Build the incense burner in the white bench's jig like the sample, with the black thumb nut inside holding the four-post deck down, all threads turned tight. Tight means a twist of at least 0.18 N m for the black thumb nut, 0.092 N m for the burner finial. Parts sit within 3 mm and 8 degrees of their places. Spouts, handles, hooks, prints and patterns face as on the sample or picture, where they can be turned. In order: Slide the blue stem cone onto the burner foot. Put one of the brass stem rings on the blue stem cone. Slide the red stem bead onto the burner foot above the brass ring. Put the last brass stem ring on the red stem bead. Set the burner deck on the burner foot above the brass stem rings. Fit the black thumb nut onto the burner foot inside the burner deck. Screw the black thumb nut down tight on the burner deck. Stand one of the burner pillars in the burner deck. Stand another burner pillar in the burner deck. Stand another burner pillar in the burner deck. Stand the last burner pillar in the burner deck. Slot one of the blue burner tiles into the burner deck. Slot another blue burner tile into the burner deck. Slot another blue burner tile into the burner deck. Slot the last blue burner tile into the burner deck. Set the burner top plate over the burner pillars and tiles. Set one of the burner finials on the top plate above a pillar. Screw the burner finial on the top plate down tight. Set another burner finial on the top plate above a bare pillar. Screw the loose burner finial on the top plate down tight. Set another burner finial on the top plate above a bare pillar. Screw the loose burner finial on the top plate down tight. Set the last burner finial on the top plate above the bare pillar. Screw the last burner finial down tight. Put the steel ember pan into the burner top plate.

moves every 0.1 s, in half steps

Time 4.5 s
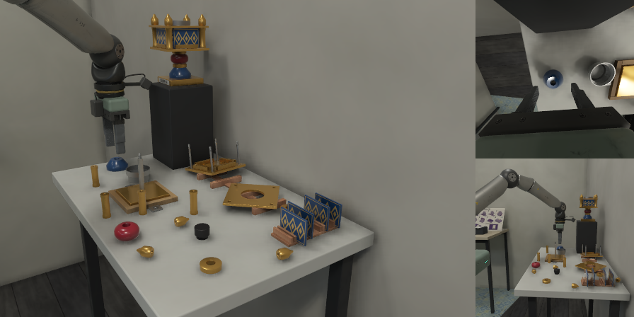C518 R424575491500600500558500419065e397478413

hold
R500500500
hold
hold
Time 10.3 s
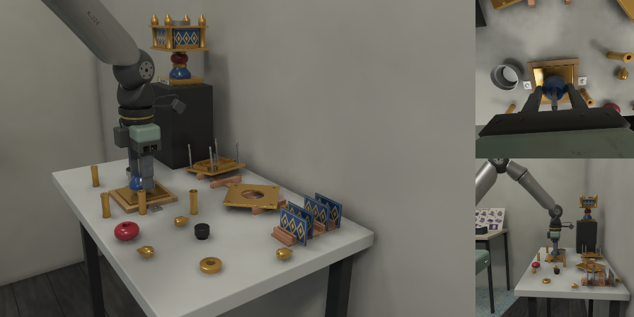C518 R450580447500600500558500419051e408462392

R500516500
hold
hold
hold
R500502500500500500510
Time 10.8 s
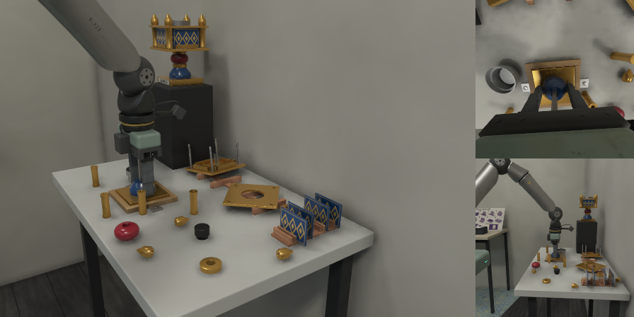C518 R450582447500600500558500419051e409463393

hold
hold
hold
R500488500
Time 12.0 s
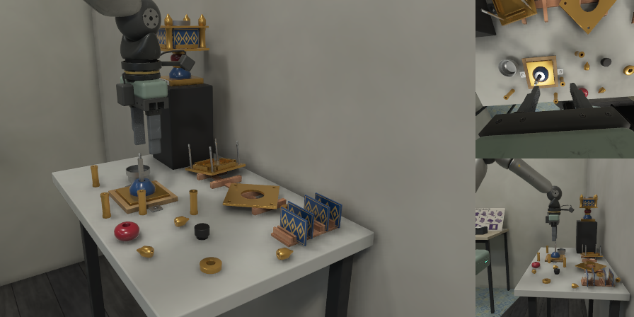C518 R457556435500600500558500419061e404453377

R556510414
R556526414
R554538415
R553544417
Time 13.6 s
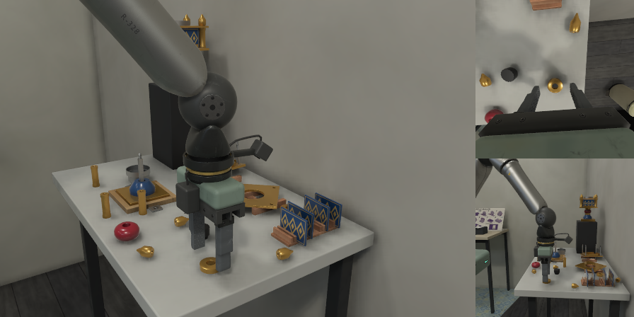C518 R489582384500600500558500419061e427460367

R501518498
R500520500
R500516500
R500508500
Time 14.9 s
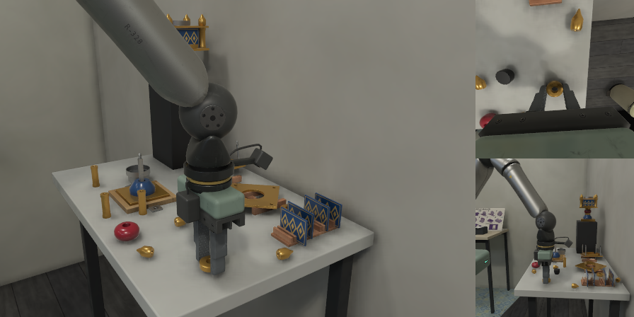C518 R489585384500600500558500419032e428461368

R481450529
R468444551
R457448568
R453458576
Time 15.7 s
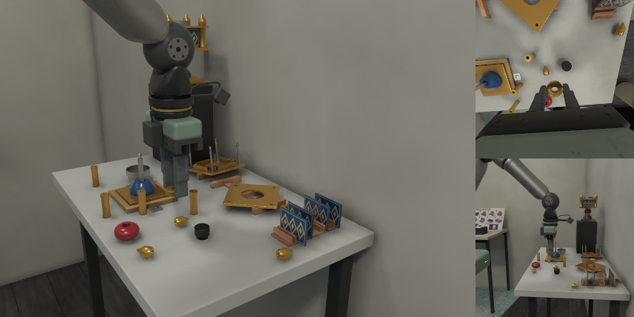C518 R472566412500600500558500419032e411453373

R448476582
R447476583
R447478583
R448480582
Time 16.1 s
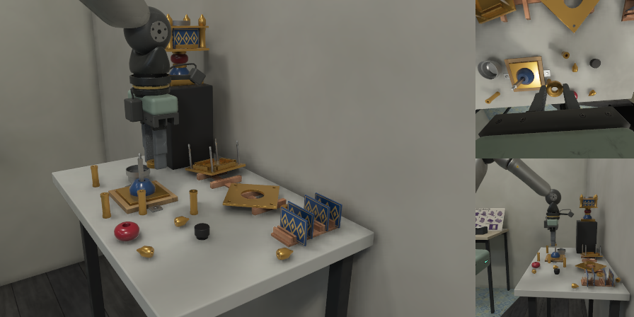C518 R460561430500600500558500419032e405453377

R449484580
R453490573
R468502551
R481512529
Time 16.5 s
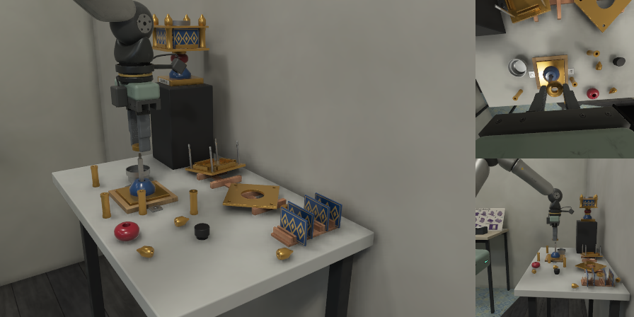C518 R451559445500600500558500419032e403455383

R493510512
hold
hold
hold
hold
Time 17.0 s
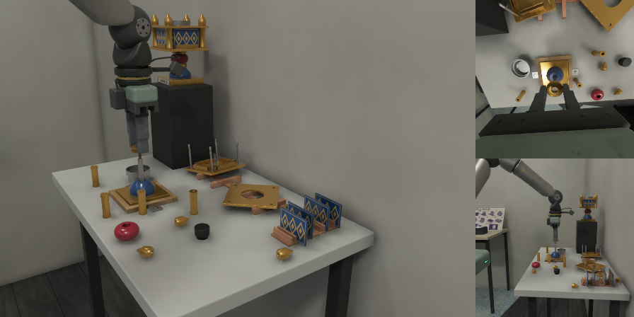C518 R450561447500600500558500419032e403456384

R501510498
R501520498
R500534500
R500542500
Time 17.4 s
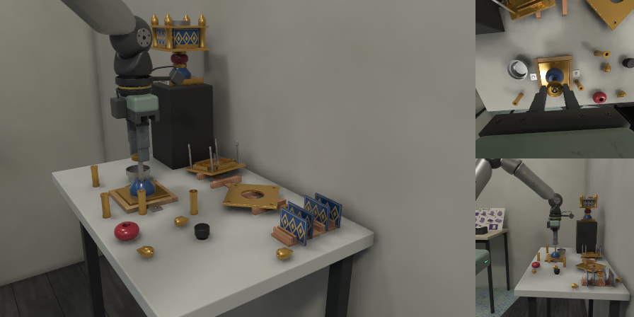C518 R450566446500600500558500419032e404457386

R500550500
R500550500
R500540500
R500526500
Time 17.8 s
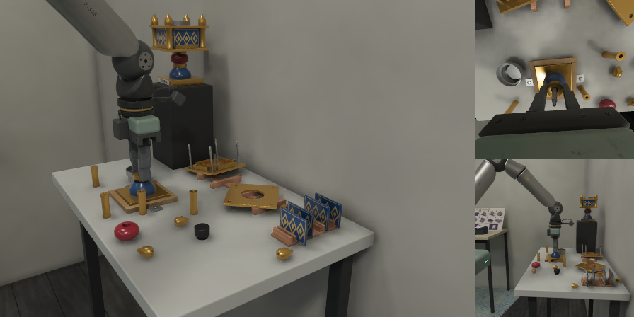C518 R450576446500600500558500419032e407460390

R500512500
hold
hold
R499500502500500500523
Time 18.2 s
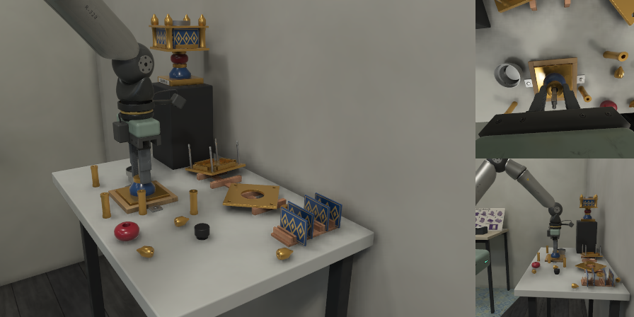C518 R450577446500600500558500419035e407461391

hold
R500500500
hold
R500490500
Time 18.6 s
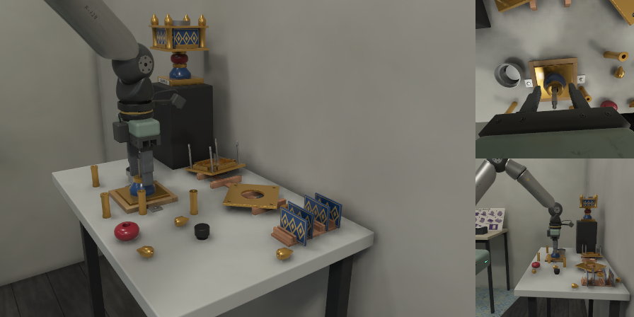C518 R450576446500600500558500419055e407461391

R500472500
R501450496
R501428486
R502430463
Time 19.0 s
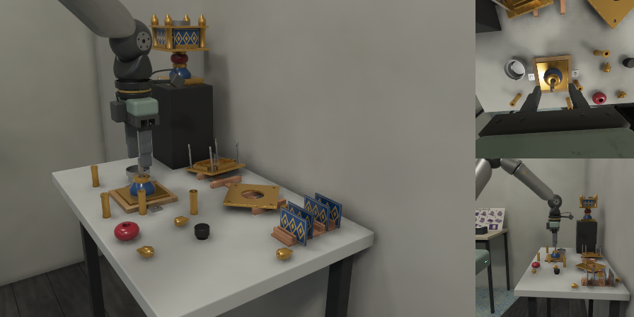C518 R450564444500600500558500419055e404457386

R504450436
R506482417
R507514410
R506538411
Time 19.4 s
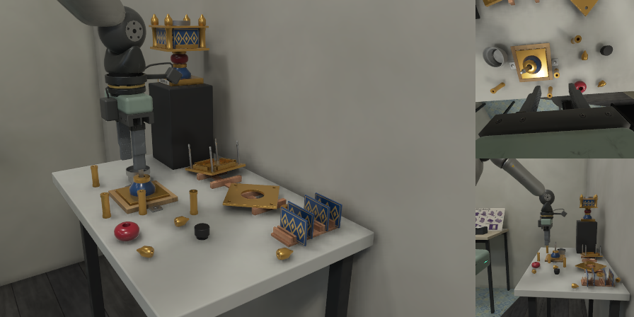C518 R451563426500600500558500419055e401451374

R506548414
R505552419
R505552424
R504548441
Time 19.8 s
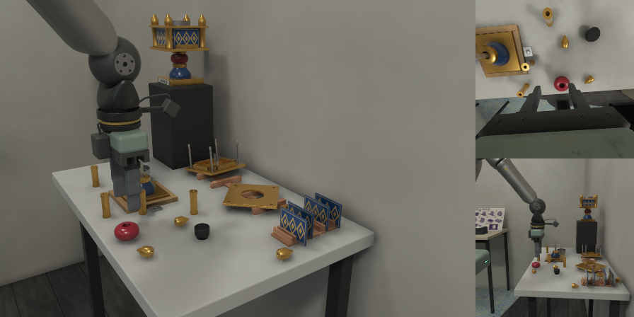C518 R452574409500600500558500419055e403450370

R501540464
R500526484
R499510494
hold
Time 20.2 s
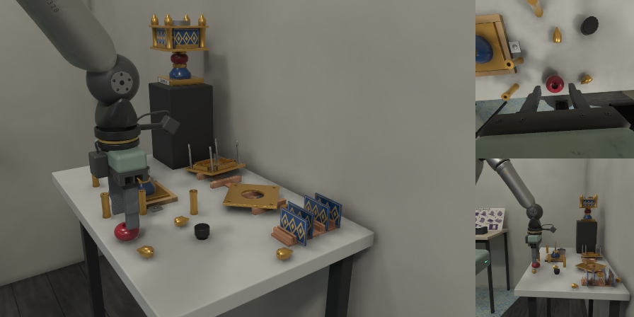C518 R452578406500600500558500419055e406451371

R500500500
hold
R500508500
R500524500
R500532500
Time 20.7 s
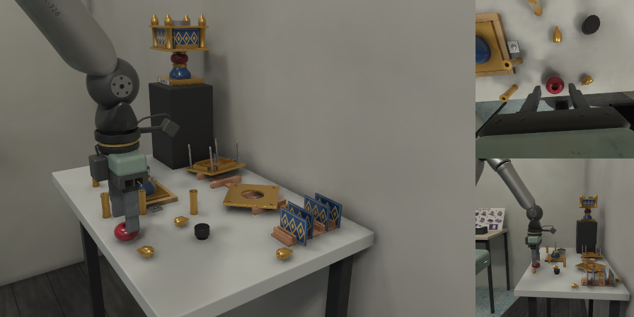C518 R452581406500600500558500419055e407452372

R500532500
R500522500
hold
hold
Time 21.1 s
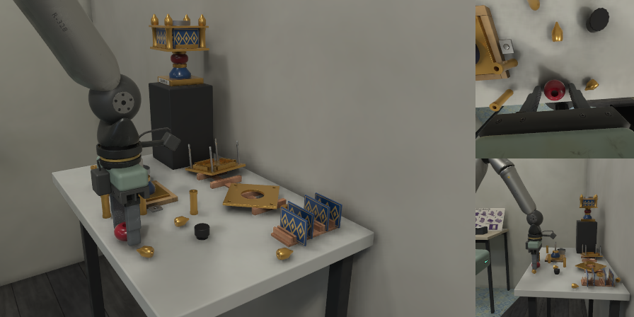C518 R452586406500600500558500419055e410454374

hold
R500500500500500500460
R500500500500500500460
R500500500500500500460
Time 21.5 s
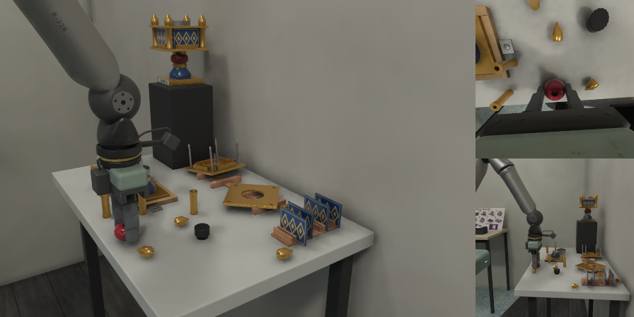C518 R452586406500600500558500419041e410454374

R500500500500500500490
R500488503500500500490
R500470503500500500490
R499450517
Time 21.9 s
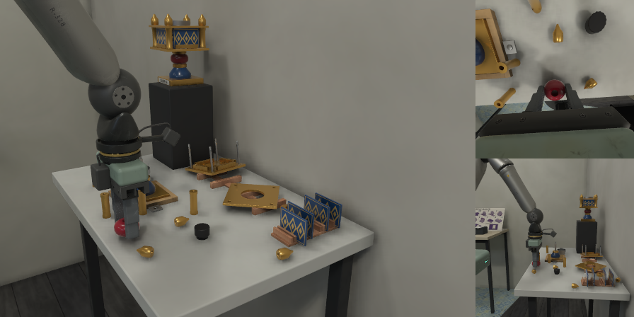C518 R452583406500600500558500419041e408452373

R497434542
R496430564
R495438581e474498515
R495448591
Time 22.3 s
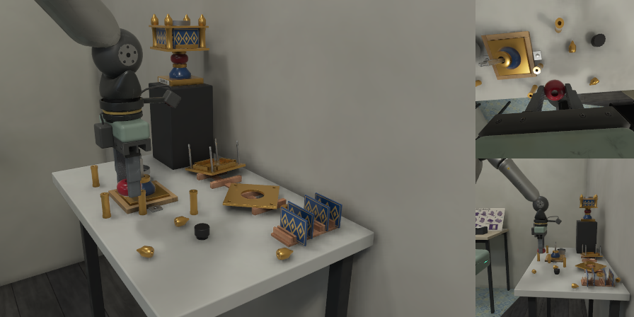C518 R452568419500600500558500419041e401450373

R494454596
R493460593
R493466593
R495482579
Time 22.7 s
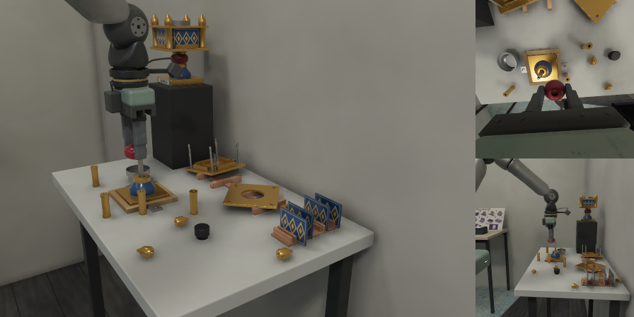C518 R450559440500600500558500419041e401453380

R498502550
R498510524
hold
R500502500
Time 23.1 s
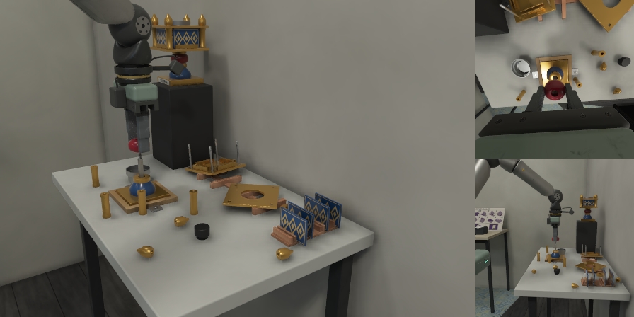C518 R450560447500600500558500419041e402456385

hold
hold
R500512500
R500526500
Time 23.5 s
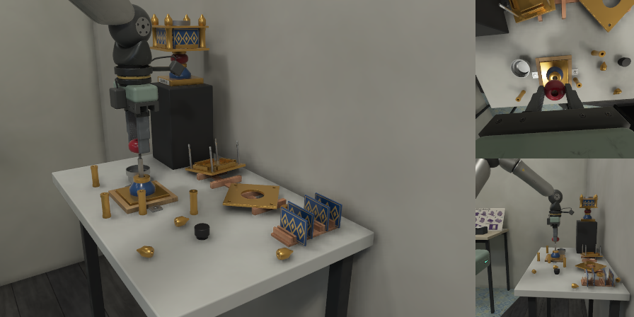C518 R450561447500600500558500419041e402456385

R500544500
R500556500
R500550500
R500536500
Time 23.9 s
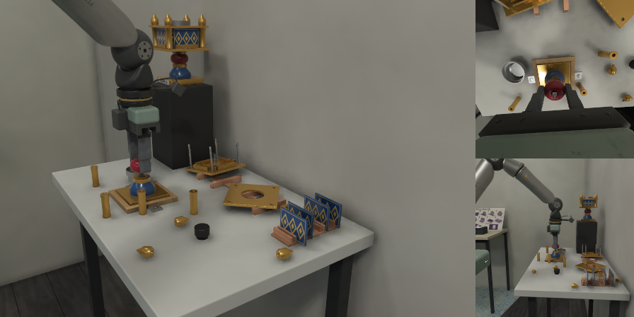C518 R450571447500600500558500419041e405459389

R500518500
hold
hold
R500500500
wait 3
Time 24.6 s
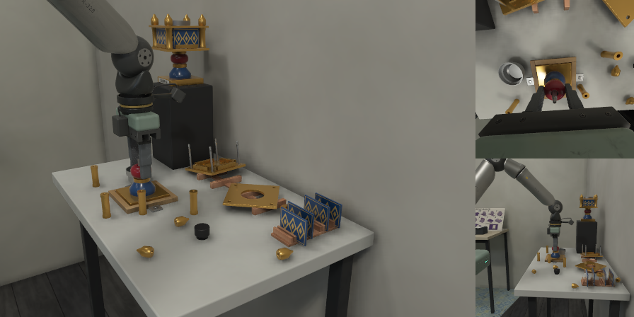C518 R450573447500600500558500419041e406460390

R500500500500500500510
hold
hold
hold
R500492500
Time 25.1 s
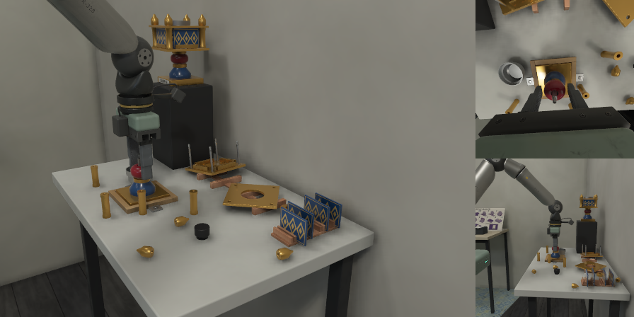C518 R450573447500600500558500419051e406460390

R500474500500502500500
R508454499500508500500
R531440494500520500500
R559442489500530500500
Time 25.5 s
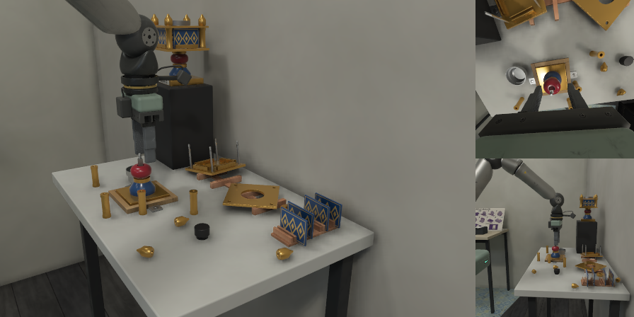C518 R454563446500600500549500413051e404458387

R585468482500536500500
R601496482500538500500
R606512481500538500500
R605522480500538500500
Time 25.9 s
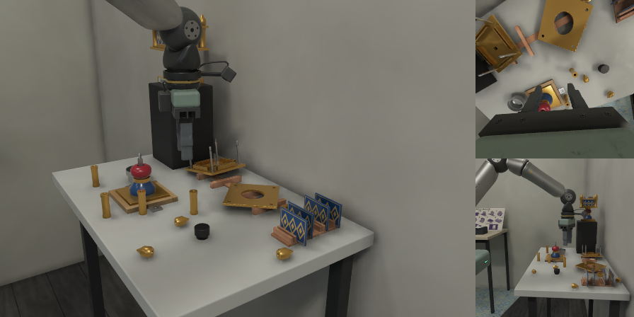C518 R476562442500600500522500403051e412462389

R602528480500538500500
R602532480501538498500
R602534480501538498500
R602536480500538500500
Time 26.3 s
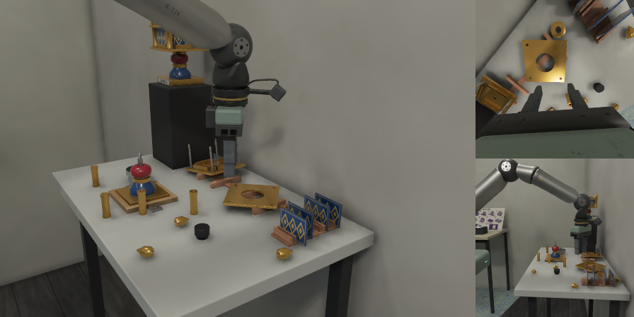C518 R498569437500600500493500400051e426473393

R602538480500538500500
R598538482501536498500
R593540481500536497500
R580540485498532499500
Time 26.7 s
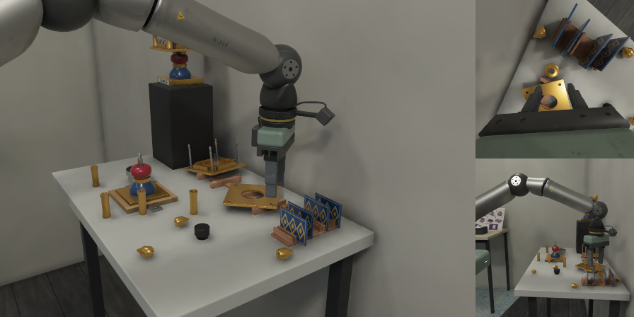C518 R519578433500600499466499406051e440490395

R554536490500522500500
R531526494501512498500
R511512499501506498500
R503504500
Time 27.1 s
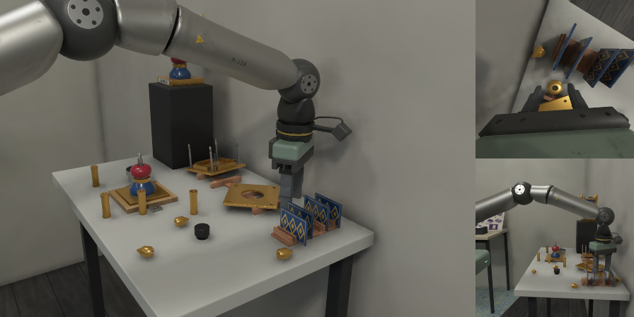C518 R525582432500600500458500409051e446499395

hold
hold
R500508500500500500494
R498518499
R500520497
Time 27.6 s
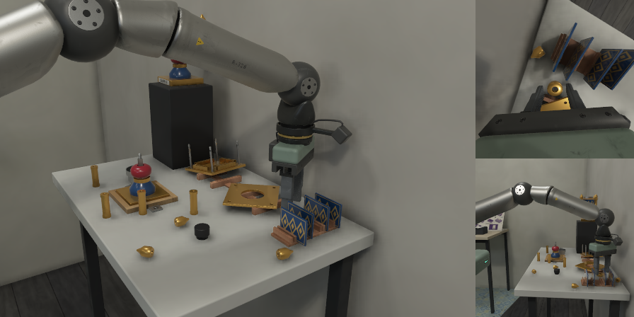C518 R525584432500600500458500409045e447500395

R500516500
R500510500
hold
hold
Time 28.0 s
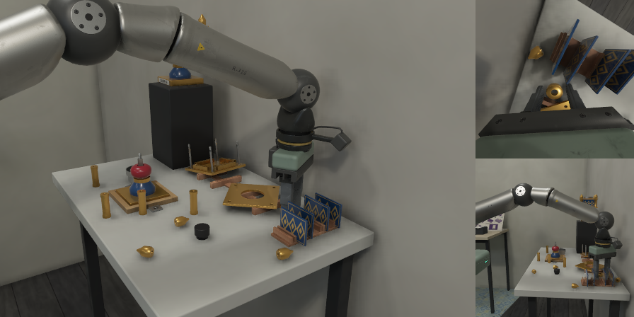C518 R525586432500600500458500409045e447501395

hold
R500500500500500500460
R500500500500500500460
R500500500500500500460
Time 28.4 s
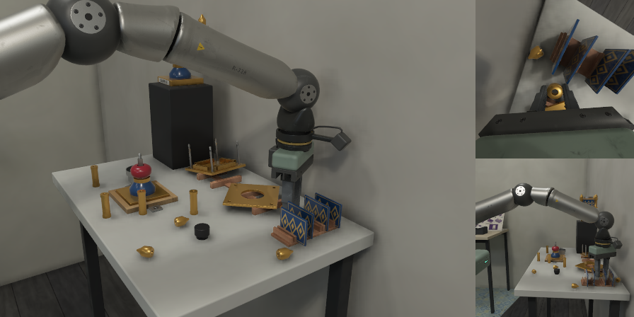C518 R525586432500600500458500409031e447501395

R500500500500500500490
R500496500500498500490
R500480500500496500490
R494458501500492500500
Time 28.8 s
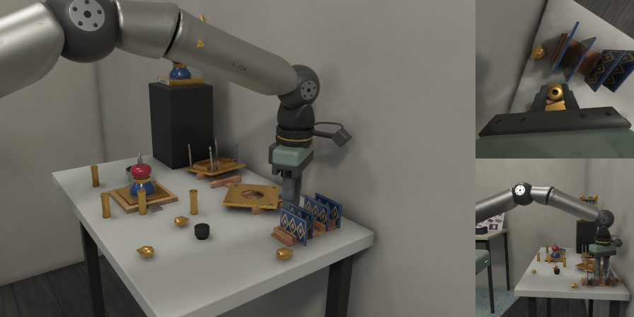C518 R525583432500600500460500408031e447500395

R476436504500484500500
R455422510500478500500
R433428515500474500500
R415442518500472500500
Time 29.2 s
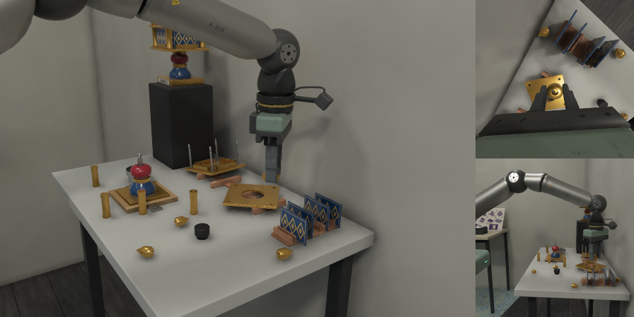C518 R514569434500600500476501403031e439486394

R405456518499472502500
R401466519499474502500
R400476521500474500500
R397480521500472500500
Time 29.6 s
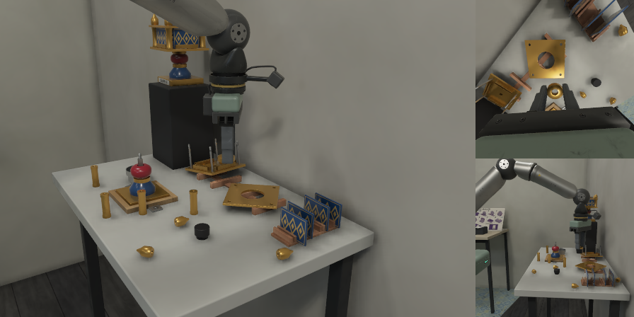C518 R492562439501600501497501400031e424471392

R397482521499472502500
R396486523499472502500
R397488521500472500500
R397490521500472500500
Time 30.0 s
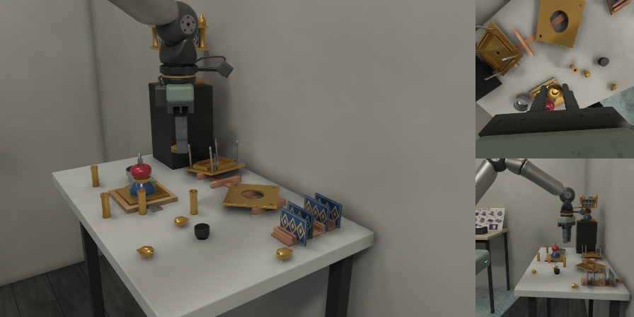C518 R469559443501600500518500402031e411461388

R400494521499474502500
R407498519499476502500
R435508513500482500500
R462516508500490500500
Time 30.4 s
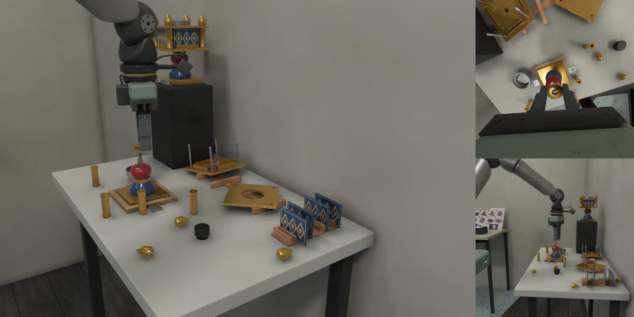C518 R452560447501600500534500406031e402456386

R486514504
hold
hold
hold
R500506500
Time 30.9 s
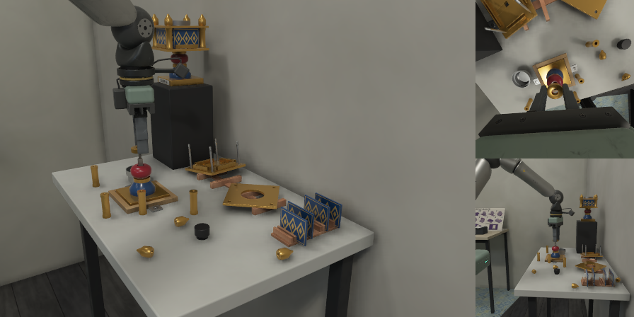C518 R451561447500600500534500406031e402456386

R500516500
R500524500
R500528500
R500526500
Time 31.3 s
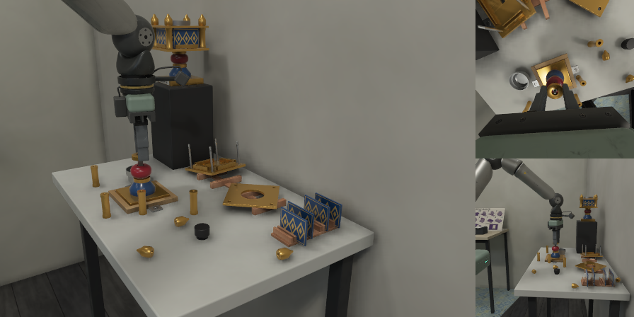C518 R451565447500600500534500406031e403458388

R500520500
R500510500
hold
hold
R500502500500500500540
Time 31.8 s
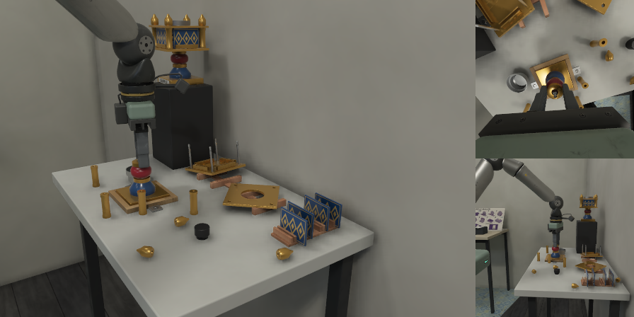C518 R451568447500600500534500406031e404459389

R500502500500500500540
R500500500500500500540
R500498500500500500534
hold
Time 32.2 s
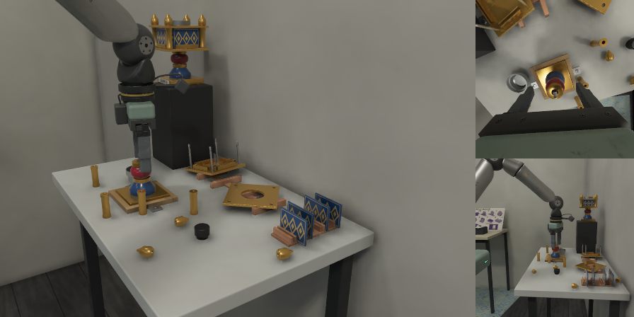C518 R451568447500600500534500406101e404459389

R500500500
R502494501500496500500
R503480503500492500500
R508470509500484500500
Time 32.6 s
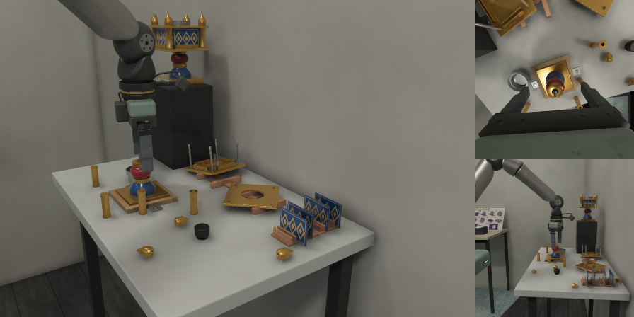C518 R451566447500600500537500407104e403458388

R518470520500474500500
R526474529500466500500
R529476531500462500500
R529478534499462502500
